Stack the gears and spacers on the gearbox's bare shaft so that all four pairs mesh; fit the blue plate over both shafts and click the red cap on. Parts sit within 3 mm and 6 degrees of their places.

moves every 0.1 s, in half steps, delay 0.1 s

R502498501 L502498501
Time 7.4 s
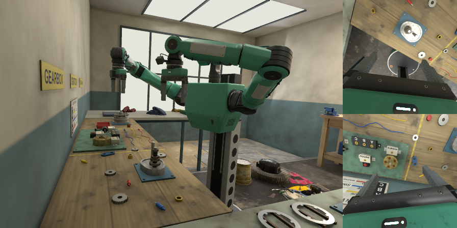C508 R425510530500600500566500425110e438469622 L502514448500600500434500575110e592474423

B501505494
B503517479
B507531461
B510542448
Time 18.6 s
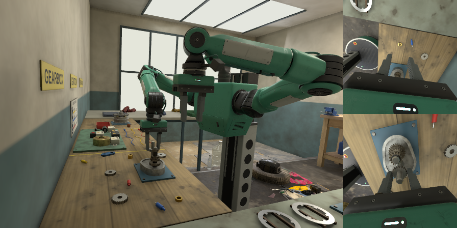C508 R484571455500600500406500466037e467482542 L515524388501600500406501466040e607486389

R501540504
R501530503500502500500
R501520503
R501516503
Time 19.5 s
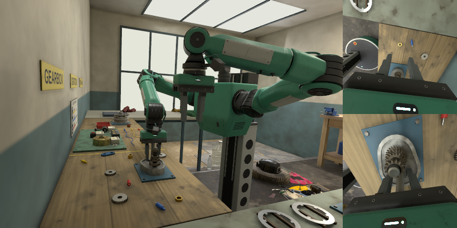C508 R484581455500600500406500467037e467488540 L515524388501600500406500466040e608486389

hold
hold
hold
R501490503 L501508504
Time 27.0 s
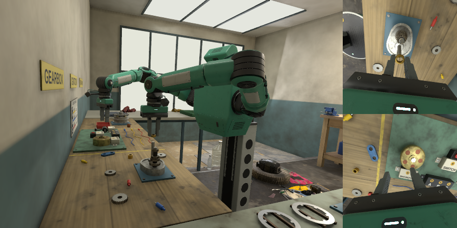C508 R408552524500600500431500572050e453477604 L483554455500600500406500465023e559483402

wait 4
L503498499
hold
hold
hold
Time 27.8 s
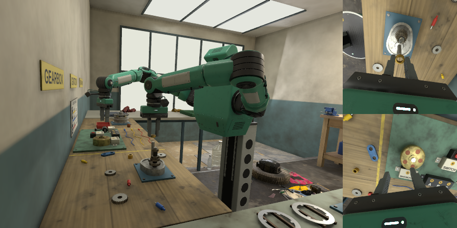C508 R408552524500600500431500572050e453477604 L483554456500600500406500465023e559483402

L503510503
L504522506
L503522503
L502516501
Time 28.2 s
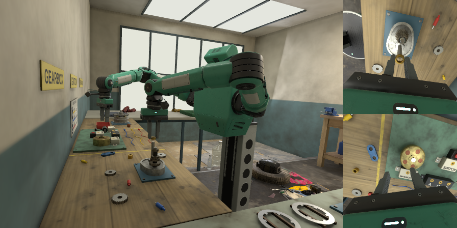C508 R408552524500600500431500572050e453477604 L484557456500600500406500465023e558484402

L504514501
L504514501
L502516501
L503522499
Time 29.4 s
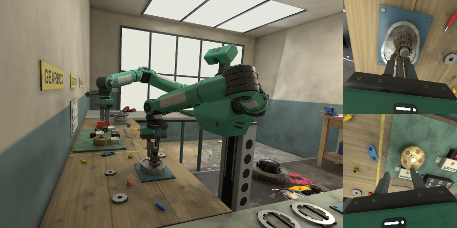C508 R408552524500600500431500572050e453477604 L484577456500600500406500465023e555494401

L503506499
hold
hold
L503500499500500500513
hold
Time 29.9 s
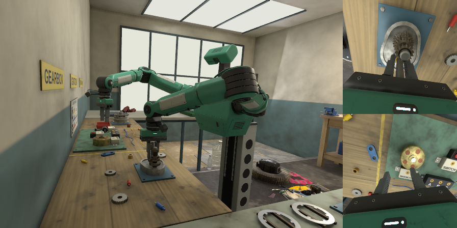C508 R408552524500600500431500572050e453477604 L484579456500600500406500465023e554495401

hold
hold
L502488501
L502468501
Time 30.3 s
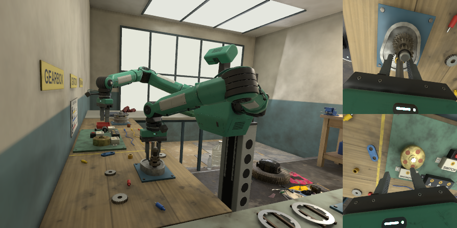C508 R408552524500600500431500572050e453477604 L484579456500600500406500465036e554495401

L502440501
L501414503
L498406499e510454508
L489412496
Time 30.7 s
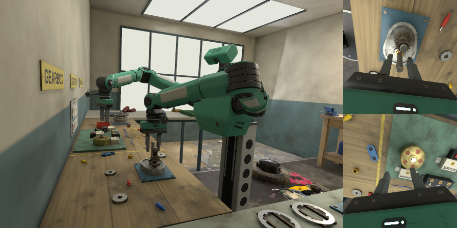C508 R408552524500600500431500572050e453477604 L484568456500600500406500465036e557490401

L468438487500500500525
L439470475
L419504466
L410528465
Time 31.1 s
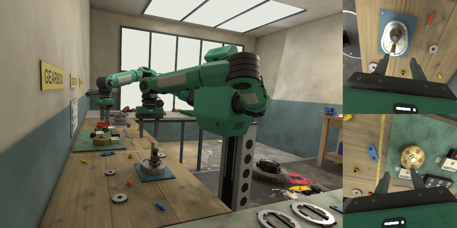C508 R408552524500600500431500572050e453477604 L478555454500600500406500465053e555484404

L413544464
L417554465e440544534
L422562467e441548537
L430568470e442550539
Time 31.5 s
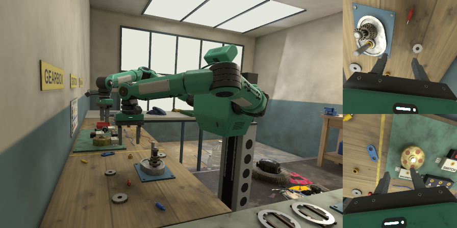C508 R408552524500600500431500572050e453477604 L457563446500600501406501465061e543492410

L443564474
L458550481
L474534489
L486524493
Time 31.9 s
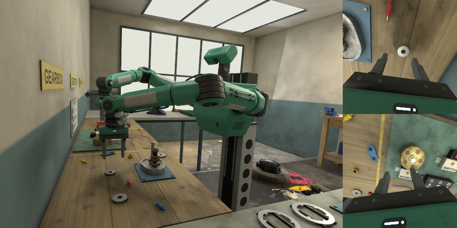C508 R408552524500600500431500572050e453477604 L445575441500600501406501465061e533501417

L493514496
hold
hold
hold
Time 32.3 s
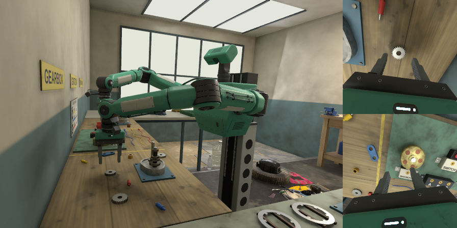C508 R408552524500600500431500572050e453477604 L441579440500600500406500465061e531504419

L504510501500496500500
L503522503500492500500
L504530506500486500500
L504532508500484500500
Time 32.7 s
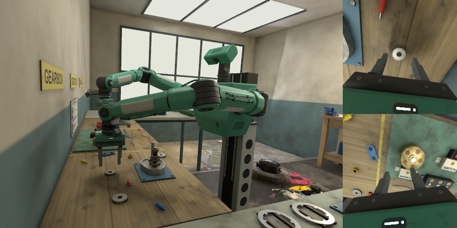C508 R408552524500600500431500572050e453477604 L442582440500600500407500463061e531505419

L504532506500490500500
L502530501
L502524501
L502518501
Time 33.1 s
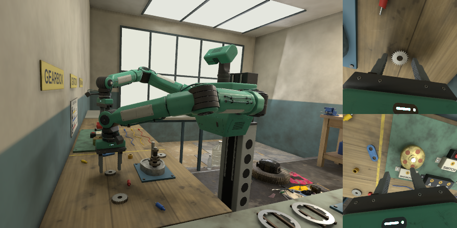C508 R408552524500600500431500572050e453477604 L442589441500600500410500456061e530509419

hold
hold
L504498501500500500460
L504498501500500500460
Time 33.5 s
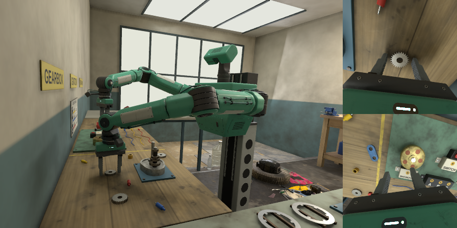C508 R408552524500600500431500572050e453477604 L442591441500600500410500456059e530510420

L502498501500500500460
L502498501500500500490
L502496501500500500490
L502478501500500500490
L504456499
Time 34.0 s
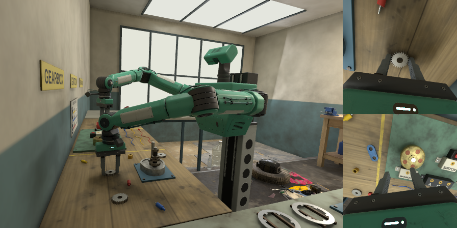C508 R408552524500600500431500572050e453477604 L442592441500600500410500456044e530510420

L510428501
L517410506
L536406512500504500500
L556414521500506500500e539442473
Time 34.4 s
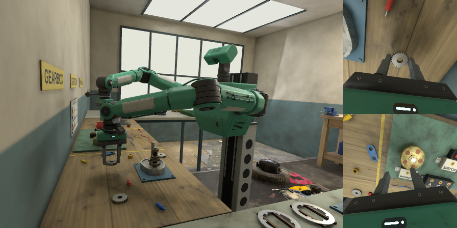C508 R408552524500600500431500572050e453477604 L443578442500600500410500456044e532503418

L573424527500506500500
L583432530501506498500
L586444532501506498500
L588450532501508498500
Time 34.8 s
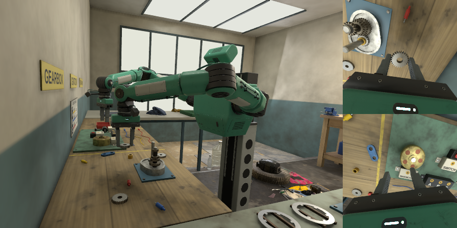C508 R408552524500600500431500572050e453477604 L457562447500600500408500460044e543490410

L592462534500508500500
L588472532500506500500e548476476
L571490526e536486483
L552502520501502498500e521498488
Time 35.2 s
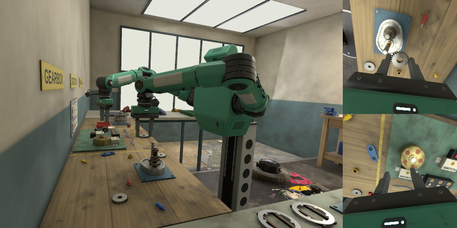C508 R408552524500600500431500572050e453477604 L476553453499600499406499465044e555484404

L532512513e509506492
L517512506e504506495
hold
L504500501
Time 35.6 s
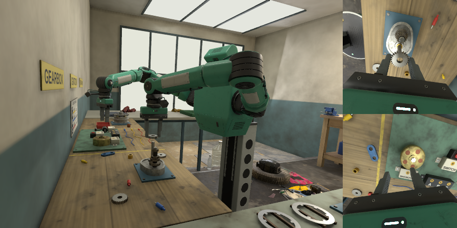C508 R408552524500600500431500572050e453477604 L483555456500600500406500465044e558484402

hold
hold
L502510501
L502520501500502500500
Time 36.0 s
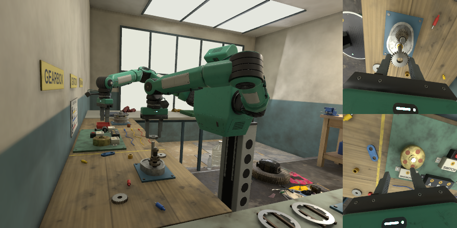C508 R408552524500600500431500572050e453477604 L484555456500600500406500465044e558484402

L504520501
L504516501
L502514501
L503518499
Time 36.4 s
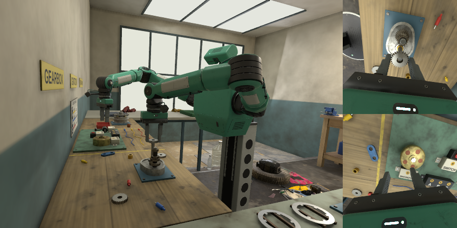C508 R408552524500600500431500572050e453477604 L484560456500600500406500466045e558486402

L503532499
L503542499
L503548499
L503546499
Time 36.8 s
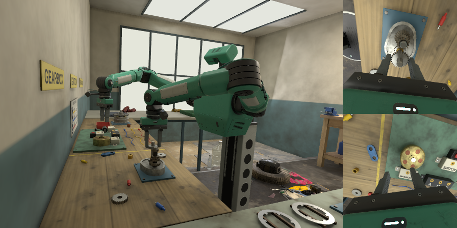C508 R408552524500600500431500572050e453477604 L484566456500600500406500466044e556489401

L503536499e489518502
L503526499e490512503
L503520499e493510502
L503516499e496508501
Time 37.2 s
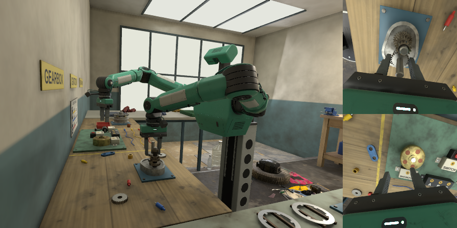C508 R408552524500600500431500572050e453477604 L484575456500600500406500466044e555493401

L503508499
hold
hold
L503502499500500500513
hold
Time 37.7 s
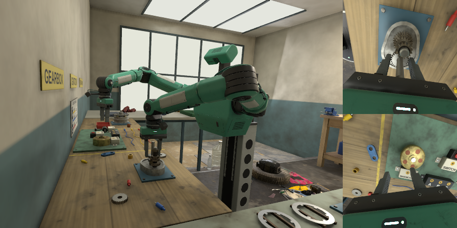C508 R408552524500600500431500572050e453477604 L484577456500600500406500466044e554494401

hold
hold
L502484501
L502464501
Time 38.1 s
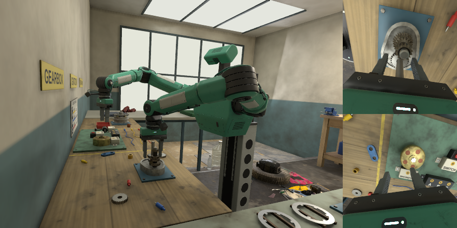C508 R408552524500600500431500572050e453477604 L484577456500600500406500466057e554494401

L502436501
L502410501
L498404489500500500511
L492418468e519466500
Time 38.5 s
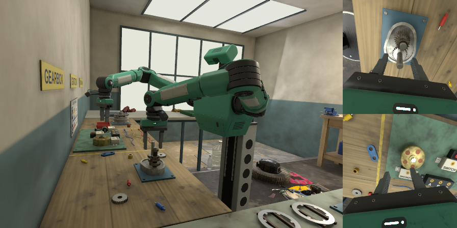C508 R408552524500600500431500572050e453477604 L484568456500600500406500466057e557489401

L482444441
L475468413
L470490397
L469508394
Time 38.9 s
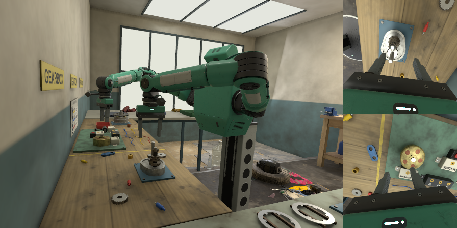C508 R408552524500600500431500572050e453477604 L480552444500600500406500466068e562484400

L468522396
L469534399
L470542401499498502500e485530499
L471552406
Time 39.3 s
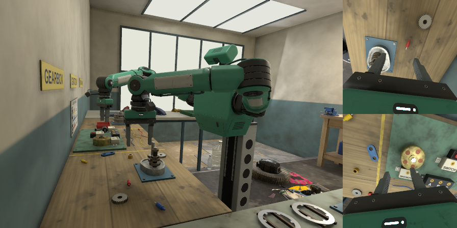C508 R408552524500600500431500572050e453477604 L472556422501600500406501466068e562490398

L473560413
L475568419
L478564433
L485554452
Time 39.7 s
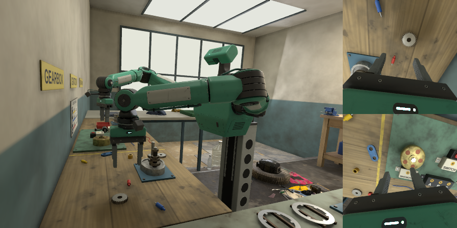C508 R408552524500600500431500572050e453477604 L466569402500600501406501465068e559498398

L489540469
L496526482
L499514491
hold
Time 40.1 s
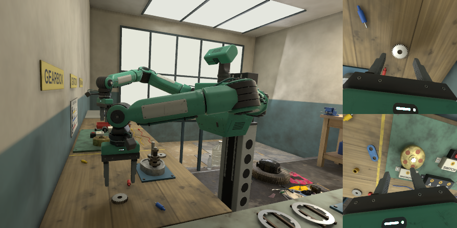C508 R408552524500600500431500572050e453477604 L463578394500600501406500466068e555504399

hold
hold
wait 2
L501496503
hold
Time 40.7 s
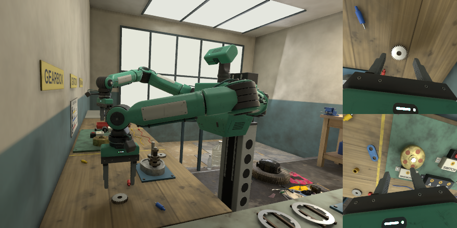C508 R408552524500600500431500572050e453477604 L463579394500600500406500466068e555505399

hold
hold
L501510503500504500500
L502524505500506500500
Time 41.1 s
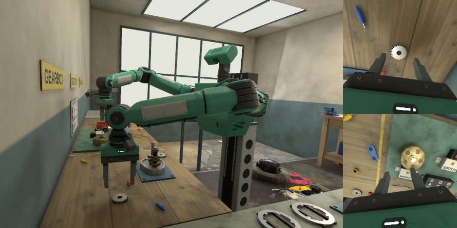C508 R408552524500600500431500572050e453477604 L463579394500600500406500466068e555505399

L504534506500510500500
L504536508500512500500
L502534505
L501528503
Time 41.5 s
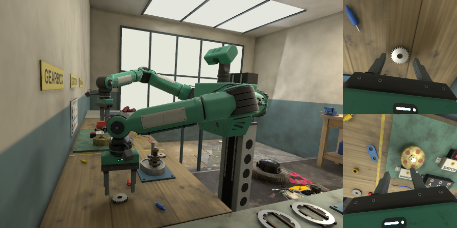C508 R408552524500600500431500572050e453477604 L463587395500600500404500473068e554508399

L502522501
L502514501
L502504501
hold
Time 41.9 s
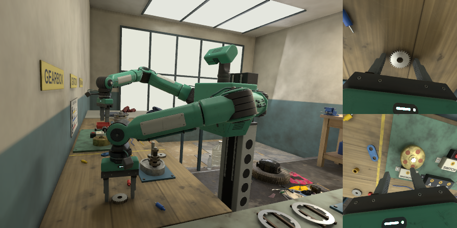C508 R408552524500600500431500572050e453477604 L463591395500600500404500473068e554511399

L501498503499500502460
L502498501499500502460
L502498501500500500460
L502498501500500500490
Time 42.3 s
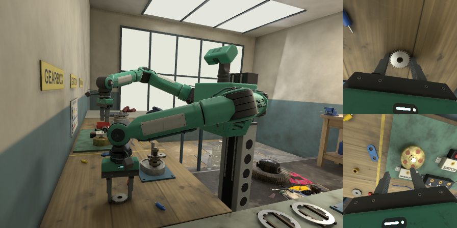C508 R408552524500600500431500572050e453477604 L463591395500600500404500473052e554511399

L501496503500500500490
L503478503500500500490
L504454508e495474502
L509430524
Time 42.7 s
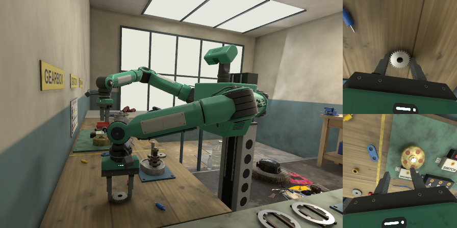C508 R408552523500600500431500572050e453477604 L463589395500600500404500473051e554510399

L516416546
L524416565500498500500
L527422577501496498500
L528430584501496498500
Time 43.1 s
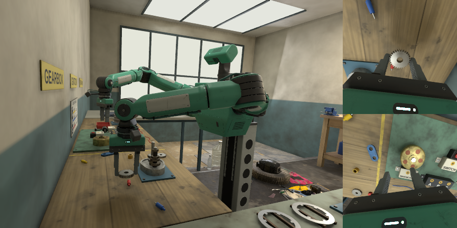C508 R408552524500600500431500572050e453477604 L466574404499600500404499472051e559500398

L529438588501496498500
L530444591500496500500
L532450593500496500500e499468508
L532456598e496466511
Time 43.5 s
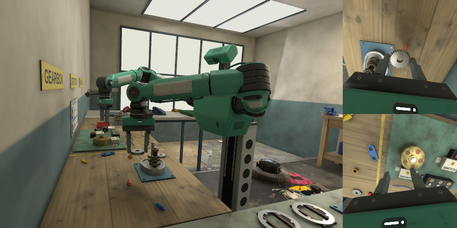C508 R408552524500600500431500572050e453477604 L473560424500600499405499469051e562492397

L533464600503496499500e489474513
L533476600e487476514
L531488595500496500500e482482515
L527498577
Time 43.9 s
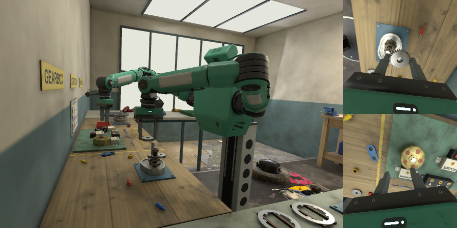C508 R408552524500600500431500572050e453477604 L480554445500600500406500467051e562485400

L519504555
L514508534
L509506522
L505502510
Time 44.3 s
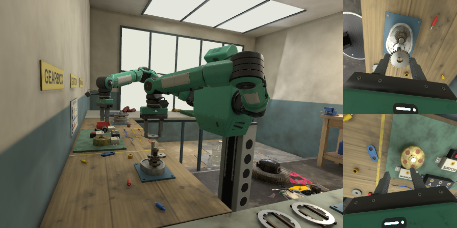C508 R408552524500600500431500572050e453477604 L483555456500600500406500466051e559484402

hold
hold
hold
L502498501
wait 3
L502508501
L502518501
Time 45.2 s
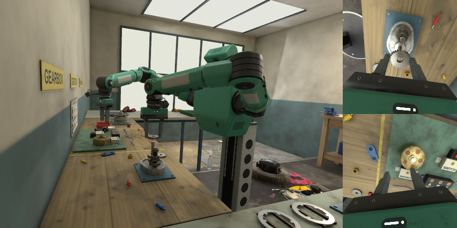C508 R408552524500600500431500572050e453477604 L484555457500600500406500466051e558484402

L502520501
L502514501
L502512501
L502516501
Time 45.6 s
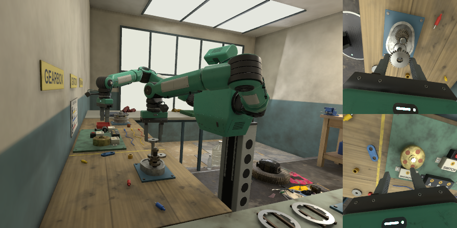C508 R408552524500600500431500572050e453477604 L483559457500600500406500466051e557486402

L502526501
L502534501
L503538499
L503538499e491514501
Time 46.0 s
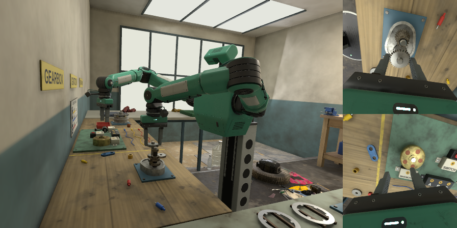C508 R408552524500600500431500572050e453477604 L483565457500600500406500466051e556489401

L502530501
L502522501
L503518499
L503514499
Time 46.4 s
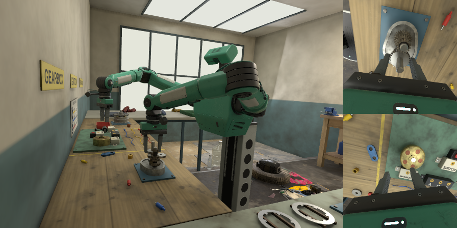C508 R408552524500600500431500572050e453477604 L483572457500600500406500466051e555491402

L502506501
hold
hold
L502502501500500500513
